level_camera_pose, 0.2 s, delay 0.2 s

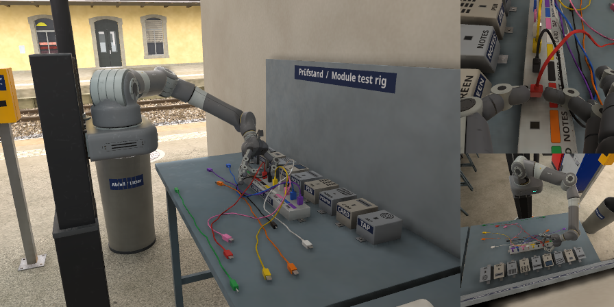R 121 499 1390, 24 62 -75, -95 -2 -32, 17, tips 0 -22 157, 30 94 176, 0 19 160, -30 95 176. Base. Camera 554, -1 28 96, 100 3 0
R530625598524562425405498468017t500500500i500500500m500500500r500500500 B500500500

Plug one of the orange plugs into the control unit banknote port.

R529616602531572437406513469030t500494501i500528483m500507500r500525485
